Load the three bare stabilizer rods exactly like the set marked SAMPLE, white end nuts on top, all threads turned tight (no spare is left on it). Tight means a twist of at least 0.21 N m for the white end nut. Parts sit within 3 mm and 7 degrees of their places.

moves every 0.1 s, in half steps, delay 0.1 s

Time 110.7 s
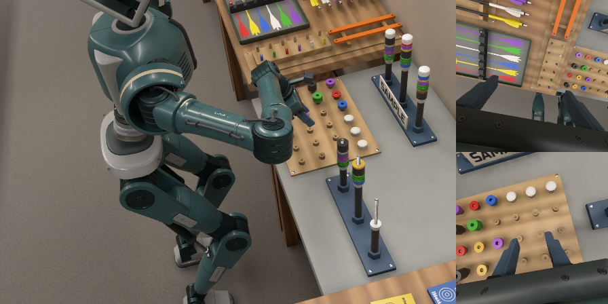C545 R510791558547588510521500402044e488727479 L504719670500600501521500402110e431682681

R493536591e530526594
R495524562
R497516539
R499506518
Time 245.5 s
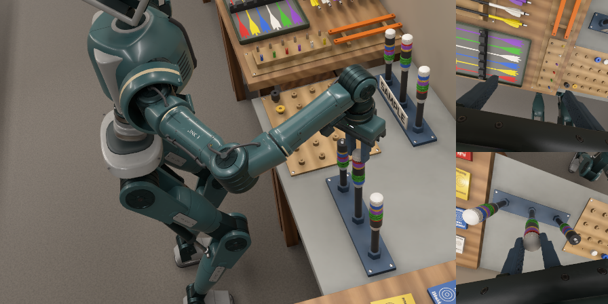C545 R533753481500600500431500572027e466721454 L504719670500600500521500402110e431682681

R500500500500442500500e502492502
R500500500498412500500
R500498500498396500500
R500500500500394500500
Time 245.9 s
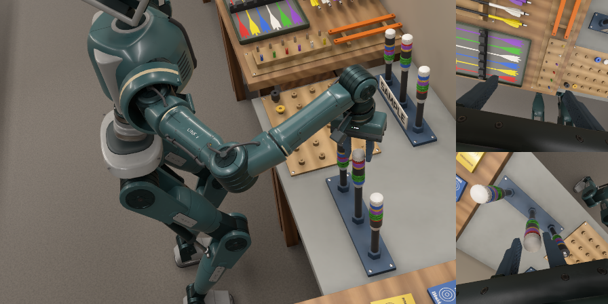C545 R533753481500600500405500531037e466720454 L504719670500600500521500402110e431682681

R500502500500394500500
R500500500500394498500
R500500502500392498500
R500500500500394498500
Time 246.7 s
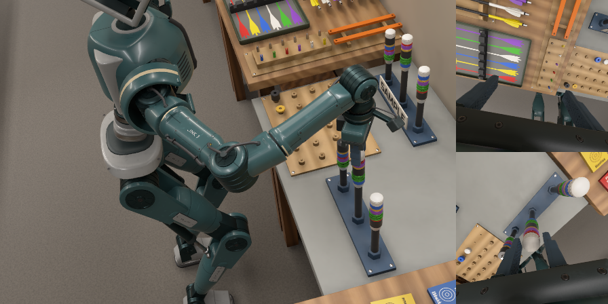C545 R533753481500600501472500404037e466720454 L504719670500600500521500402110e431682681

R500500500498394498500
R500500500498394498500
R500500500500394500500
R500500500500394500500
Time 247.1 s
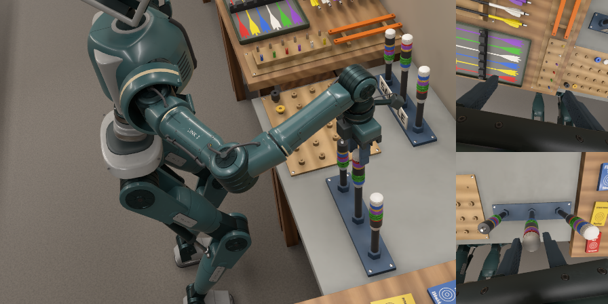C545 R533753481500600500540500408037e466721454 L504719670500600500521500402110e431682681

R500500500500392500500
R500500500500394500500e496494499
R500500500500394500500
R500500500500394498500
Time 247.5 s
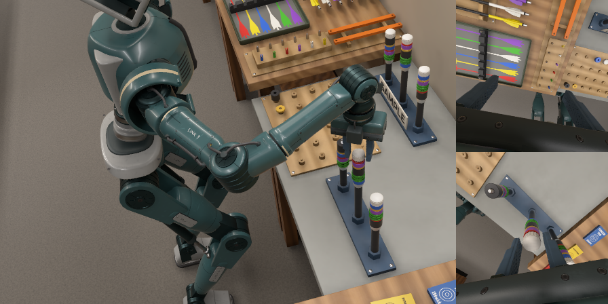C545 R533753481500600500597500474037e466721454 L504719670500600500521500402110e431682681

R500500500500394498500
R500500498500394498500
R500500500498394500500
R500500500498394500500
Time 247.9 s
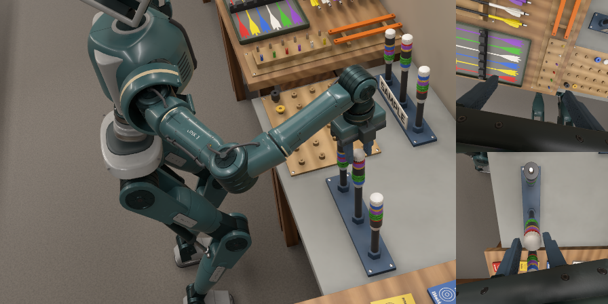C545 R533753481500600500586500551037e466721454 L504719670500600500521500402110e431682681

R500500500500394500500
R500500500500394500500
R500500500500394498500e498494498
R500500500500404498478
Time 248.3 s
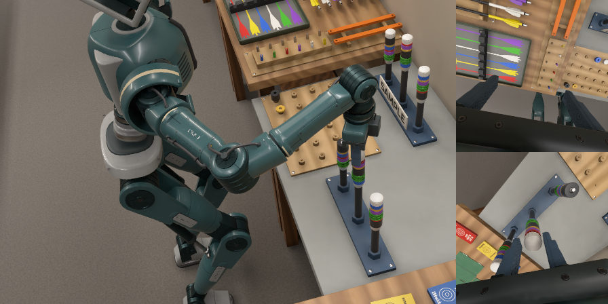C545 R533753481500600500534500594037e467721454 L504719670500600500521500402110e431682681

R500500500500454500500
R500500500500514500500
R502500498500562500500
R502500498500592500500
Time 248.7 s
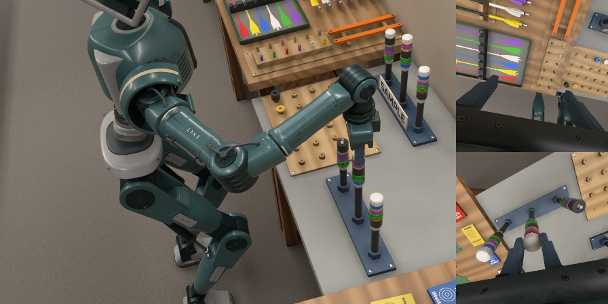C545 R533753481500600501505499600027e466721454 L504719670500600500521500402110e431682681

R502500498500606502500
R502500498500608502500
R502500498500608500500
R501500496500608500500
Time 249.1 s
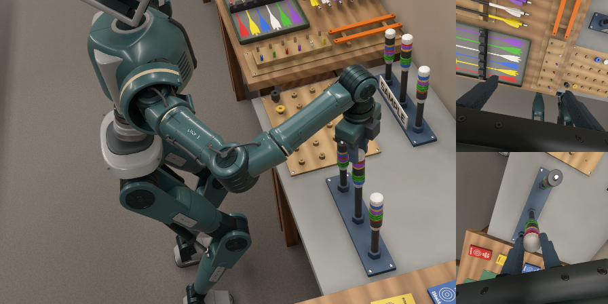C545 R533753481500600500573500569027e467721454 L504719670500600500521500402110e431682681

R501500496500608500500e500494500
R501500496500606500500
R499500496500606500500
R499500496500608502500
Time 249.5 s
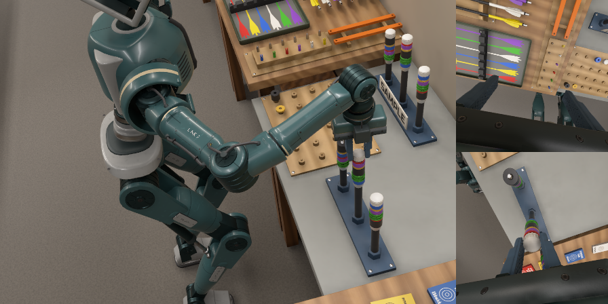C545 R533753481500600500600500498027e466721454 L504719670500600500521500402110e431682681

R499500496500608502500
R499500496500608502500
R499500496500608502500
R499500496500608502500e500494500
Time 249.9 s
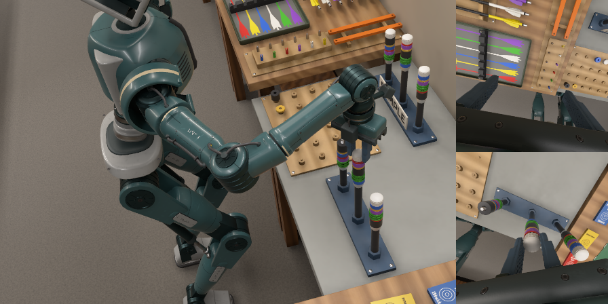C545 R533753481500600500568500427027e467721454 L504719670500600500521500402110e431682681

R497500496500606502500
R497500496500606502500
R498500498502608502500
R498500498502606502500
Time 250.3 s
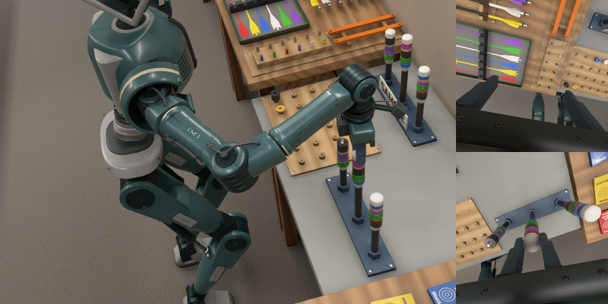C545 R533753481501600499506499400027e466721454 L504719670500600500521500402110e431682681

R498500498502606502500
R498500498502606502500
R498500498502608502500
R498500498502606502500e500494500
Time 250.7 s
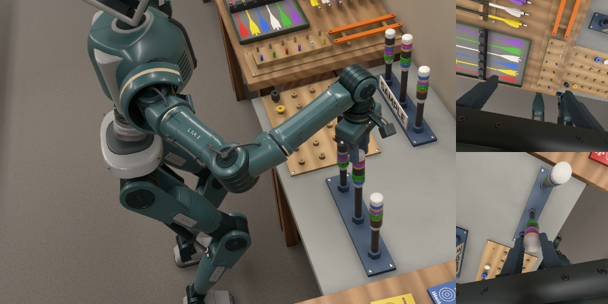C545 R533753481500600499427500432027e467721454 L504719670500600500521500402110e431682681

R498500498502606500500
R500500498502608500500
R500500500502608500500
R500500500502606500500
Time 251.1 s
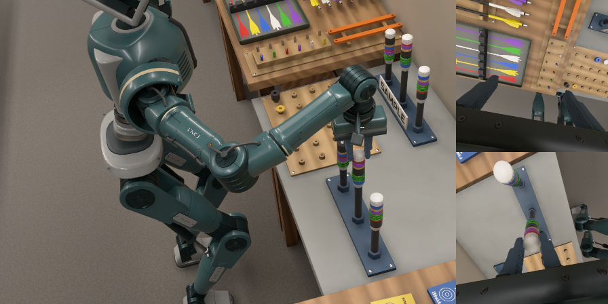C545 R533753481500600500400500504027e466721454 L504719670500600500521500402110e431682681

R500500500502606500500
R500500498500596500500
R500500498500560500500
R500500498500522500500
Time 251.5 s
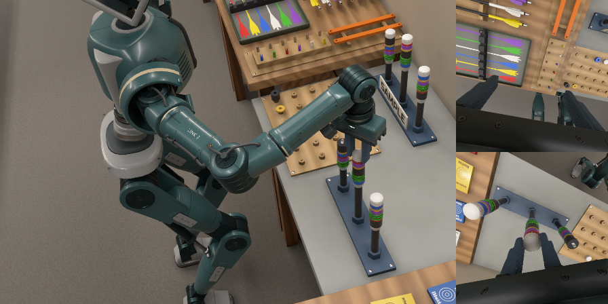C545 R533753481500600500428500569027e466721454 L504719670500600500521500402110e431682681

hold
hold
R500500500500492500510
R500500500500476500500
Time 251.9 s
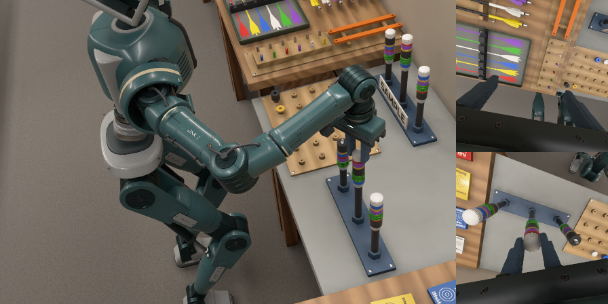C545 R533753481500600500431500572027e466721454 L504719670500600500521500402110e431682681

R500500500500442500500e502494502
R500500500500412500500
R500500500500396500500
R500500500500394500500
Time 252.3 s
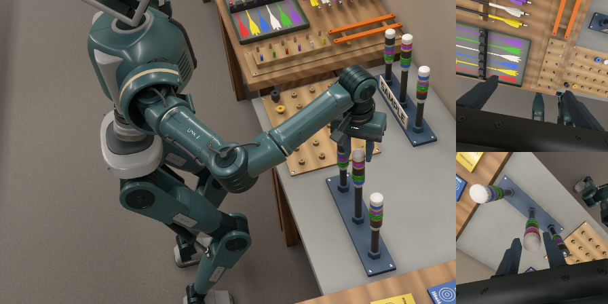C545 R533753481500600500405500531037e466721454 L504719670500600500521500402110e431682681

R502500500500394498500
R500500500500394498500
R500500500498392498500e500496500
R500500500498392500500
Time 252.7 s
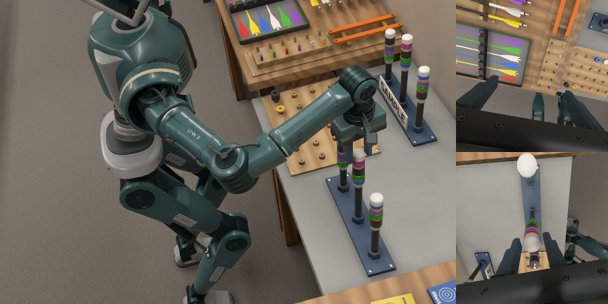C545 R533753481500600500411500454037e466721454 L504719670500600500521500402110e431682681

R500500500500394500500
R500502500500394500500
R500500500500394498500
R500498500500394498500
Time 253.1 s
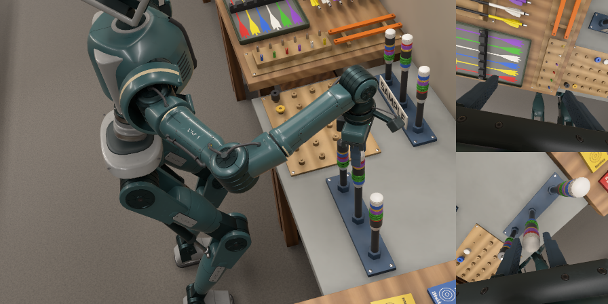C545 R533753481500600500462500407037e467721454 L504719670500600500521500402110e431682681

R500500500500394500500
R500500500500394500500e496494499
R500500500500394498500
R500498500500394498500
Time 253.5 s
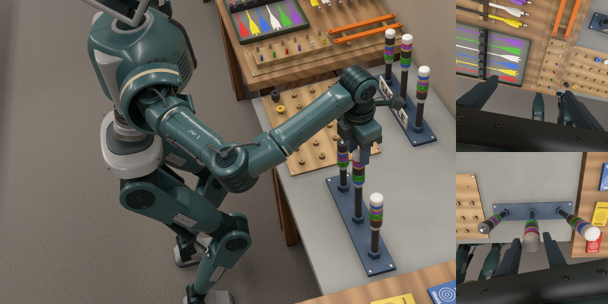C545 R533753481500600500549500413037e466721454 L504719670500600500521500402110e431682681

R500500500500394500500
R502500500498394500500
R500500500498394498500
R500500500500394500500
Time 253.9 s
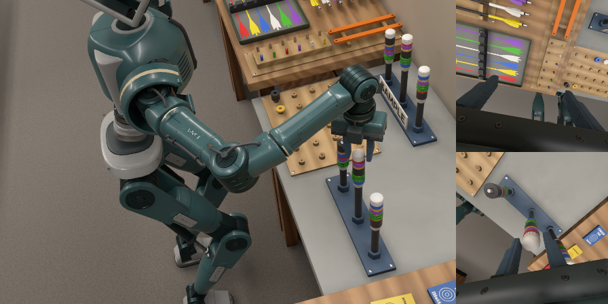C545 R533753481500600500597500474037e467721454 L504719670500600500521500402110e431682681

R500502498500394500500
R500502500500394500500
R500500500500394500500e500494500
R500498500500394500500
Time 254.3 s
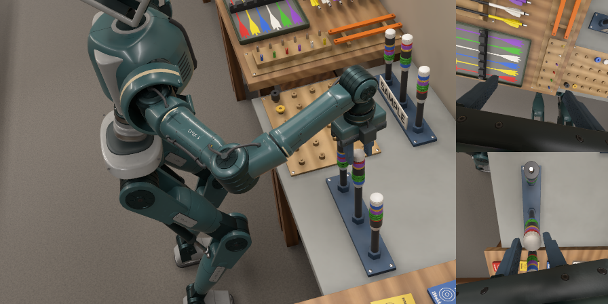C545 R533753481500600500591500542037e467722454 L504719670500600500521500402110e431682681

R500498500500394498500
R500502500500394498500
R500500500500394500500
R500500500500404500478
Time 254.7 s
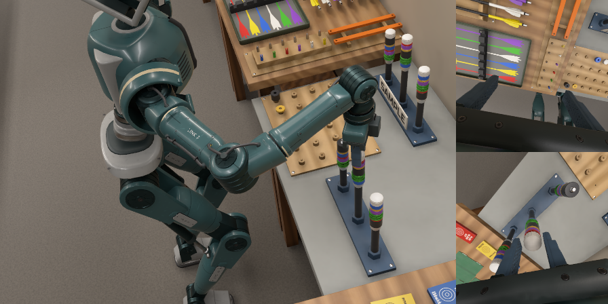C545 R533753481500600500524500597037e466721454 L504719670500600500521500402110e431682681

R500500500500456500500
R500500500500514500500
R500500498498562500500
R500500498500592500500
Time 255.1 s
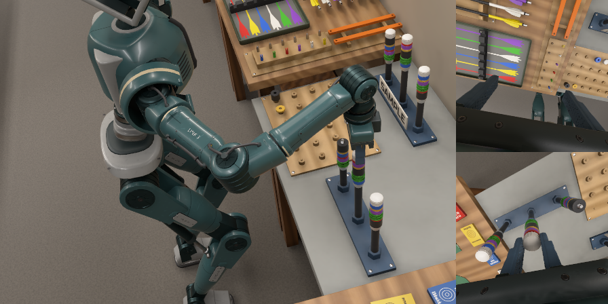C545 R533753481500600501505499600028e467721454 L504719670500600500521500402110e431682681

R500500498500604500500e500494500
R500500498500606502500
R500500498500606502500
R500500498500608502500
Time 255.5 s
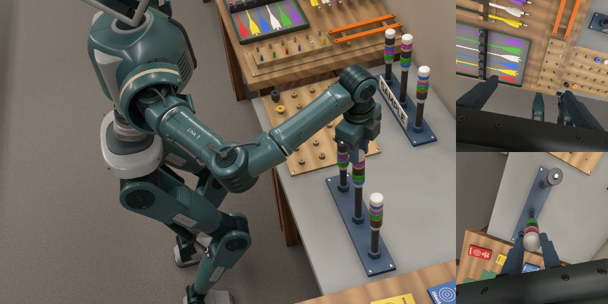C545 R533753481500600500573500569028e466721454 L504719670500600500521500402110e431682681

R500500498500606500500
R500500498500604500500
R500500498500604502500
R500500498500606502500e496494499
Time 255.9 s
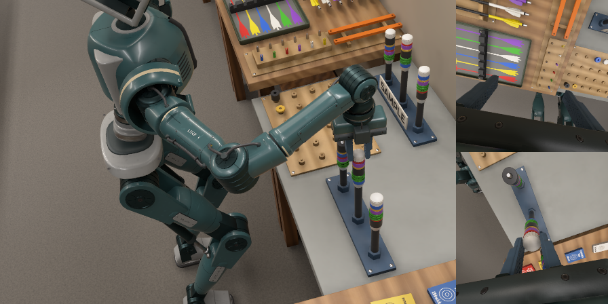C545 R533753481500600500600500497028e466721454 L504719670500600500521500402110e431682681

R500500498500606502500
R500500498500606502500
R500500498500606502500
R500500498500606502500
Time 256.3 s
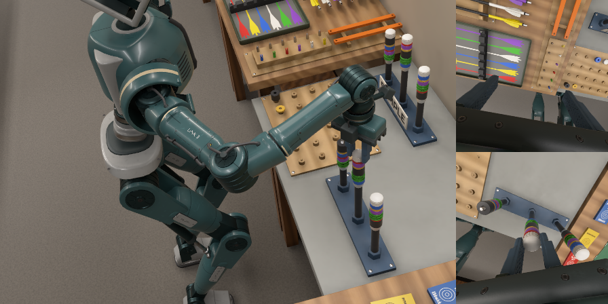C545 R533753481500600500575500433027e466721454 L504719670500600500521500402110e431682681

R502500498502606502500
R502500498502604502500
R502500498502604502500
R502500498500606500500
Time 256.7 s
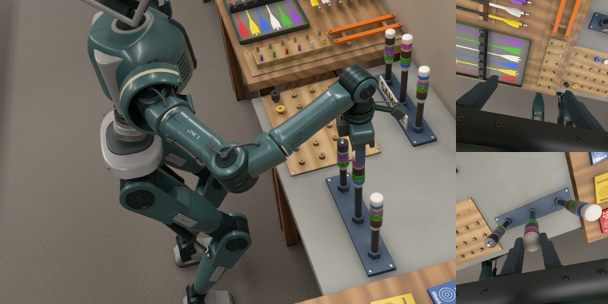C545 R533753481500600500496500400027e466721454 L504719670500600500521500402110e431682681

R502500498500606500500e500494500
R502500498502606500500
R502500498502604500500
R502500498502606500500
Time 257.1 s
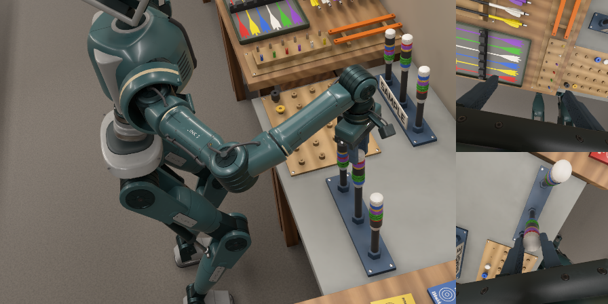C545 R533753481500600500426500432027e466721454 L504719670500600500521500402110e431682681

R502500498502606500500
R502500498500606500500
R499500496500606500500
R499500496500604500500e500494500
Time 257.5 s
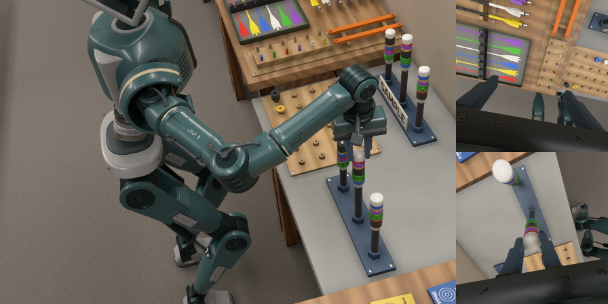C545 R533753481500600500400500504027e467721454 L504719670500600500521500402110e431682681

R499500496500606500500
R499500496502598500500
R500500498502562500500
hold
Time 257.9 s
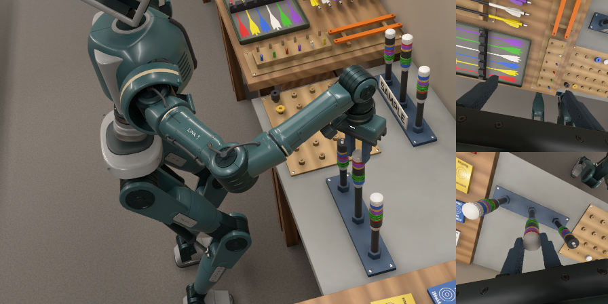C545 R533753481500600500428500570027e466721454 L504719670500600500521500402110e431682681

hold
R499500496500500502500
hold
hold
R500500500500500500500
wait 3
R500500498500490500510
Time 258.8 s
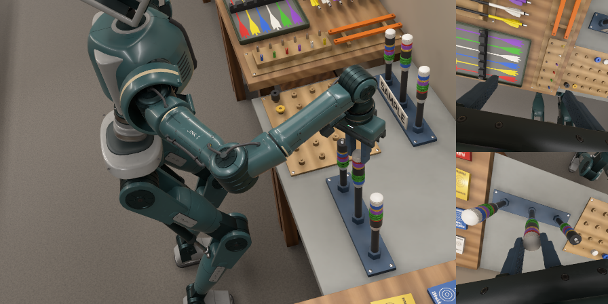C545 R533753481500600500432500573027e466721454 L504719670500600500521500402110e431682681

R499500496500476502500
R499500496500442500500
R500500500500410500500
R500500500498396498500
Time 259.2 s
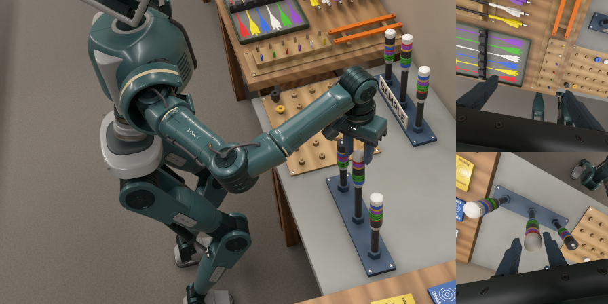C545 R533753481500600501417500556037e466721454 L504719670500600500521500402110e431682681

R500500502498394498500
R500500500500394500500
R500500500500394500500
R500500500500394500500
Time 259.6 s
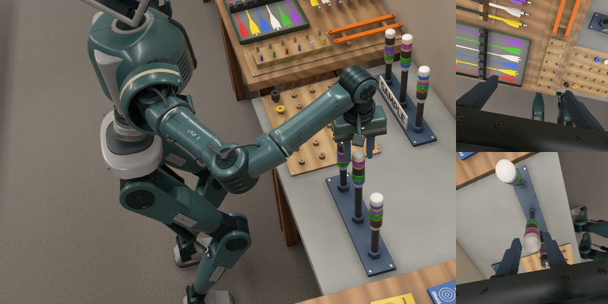C545 R533753481500600500402500481037e467722454 L504719670500600500521500402110e431682681

R500500500500394498500e498496498
R500500500500394498500
R500500500500392498500
R500500500500394500500
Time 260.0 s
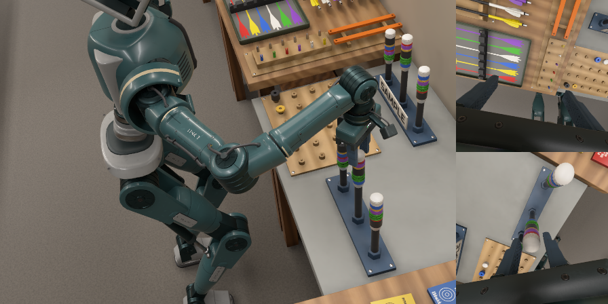C545 R533753481500600500445500417037e466721454 L504719670500600500521500402110e431682681

R500500500498394500500
R500500500498394498500
R500500500500394498500
R500500500500394500500e496492499
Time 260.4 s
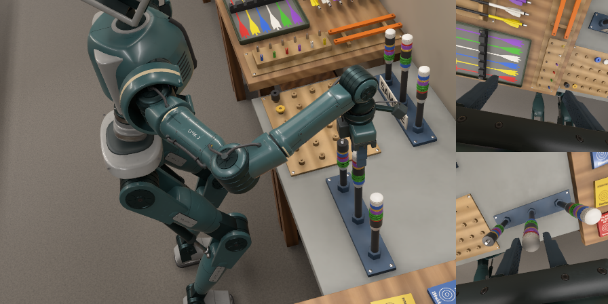C545 R533753481500600500521500402037e467722454 L504719670500600500521500402110e431682681

R500500500500394500500
R500498500500394500500
R500500500500392500500
R500500500500394498500
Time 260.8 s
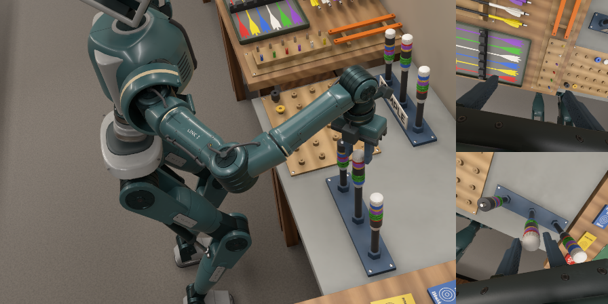C545 R533753481500600500585500447037e466721454 L504719670500600500521500402110e431682681

R500500500500394498500
R500500500500394500500
R500500500498392500500
R500500500498392500500
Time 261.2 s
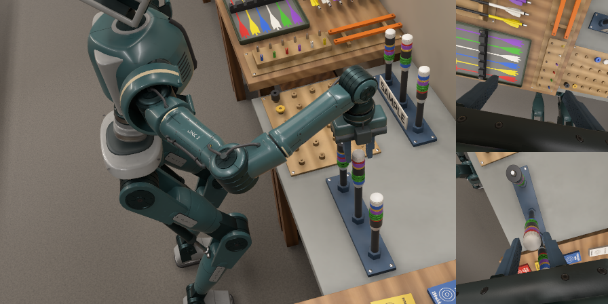C545 R533753481500600500597500523037e466721454 L504719670500600500521500402110e431682681

R500500500500402500477
R500500500500456500500
R500500500500514500500
R498500498500560500500e498492498
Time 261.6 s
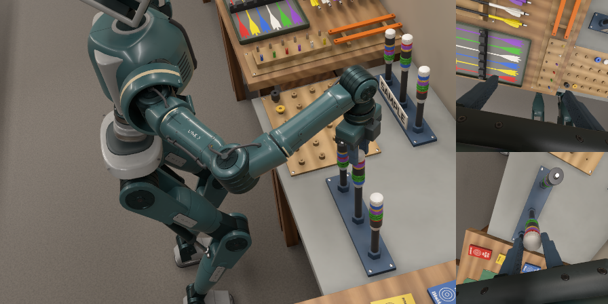C545 R533753481500600500566500575029e467722454 L504719670500600500521500402110e431682681

R500500498500588500500
R500500498500598500500
R500500500502600500500
R500500500502600500500
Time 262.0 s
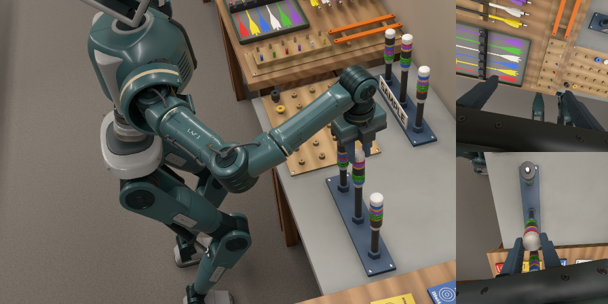C545 R533753481500600500593500537028e466721454 L504719670500600500521500402110e431682681

R500500500502598500500
R500500500500600502500
R500500500502600502500
R502500500502598500500
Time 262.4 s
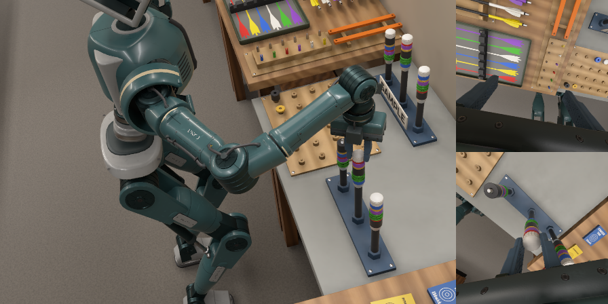C545 R533753481500600500590500456028e466722454 L504719670500600500521500402110e431682681

R502500500500598502500e496494499
R502500498500600502500
R502500498502600500500
R502500498502600500500
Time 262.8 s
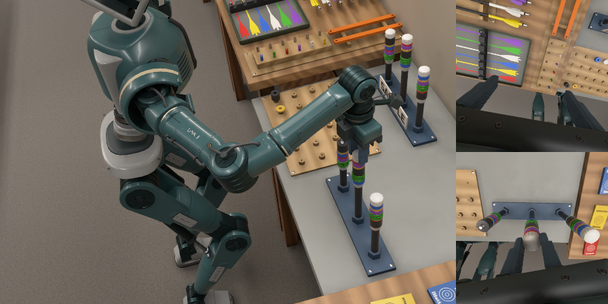C545 R533753481500600500536500407028e466721454 L504719670501600500521500402110e431682681

R502500498502600500500
R502500498502600502500
R502500498502600502500
R502500498502598500500
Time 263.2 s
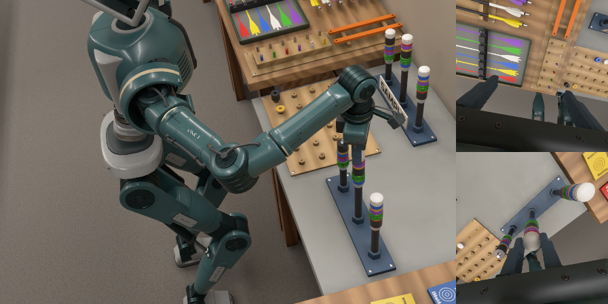C545 R533753481500600500464500407028e467721454 L504719670500600500521500402110e431682681

R501500496500594500500
R501500496500560500500
hold
R500500498500504500500
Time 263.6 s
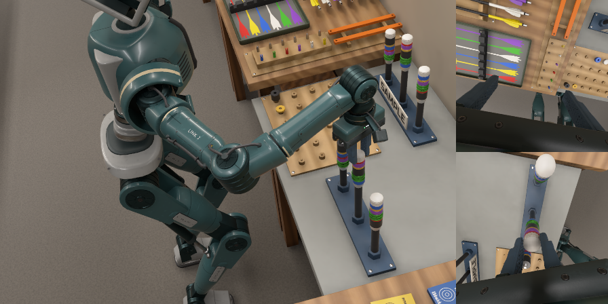C545 R533753481500600500418500442027e467722454 L504719670500600500521500402110e431682681

hold
R500500498500506500500
R500500498500532500500
R500502498500556500500e500494500
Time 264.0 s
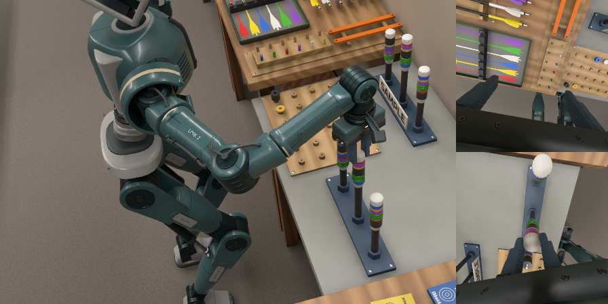C545 R533753481500600500416500446026e467722454 L504719670500600500521500402110e431682681

R500502500500542500500
R500502500500518500500
hold
hold
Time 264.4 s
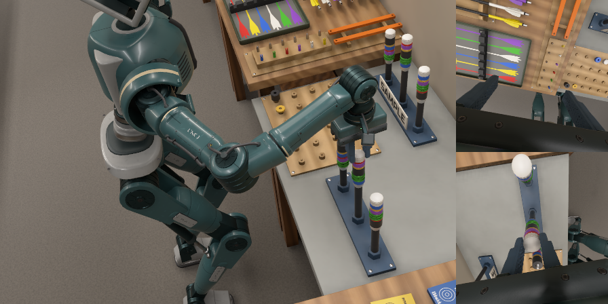C545 R533753481500600500405500470026e466721454 L504719670500600500521500402110e431682681

R500500500500502500518
hold
hold
R500500500
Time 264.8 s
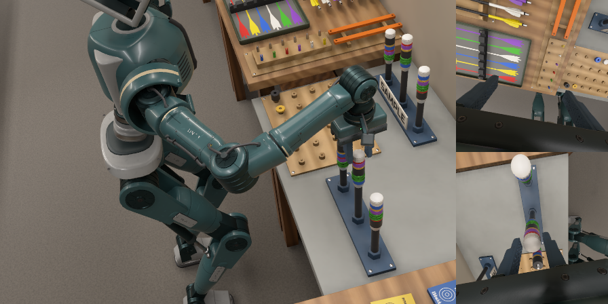C545 R533753481500600500404500471040e466721454 L504719670500600500521500402110e431682681

R500498500
R500486500
R500472502500496500500
R500466510500484500500
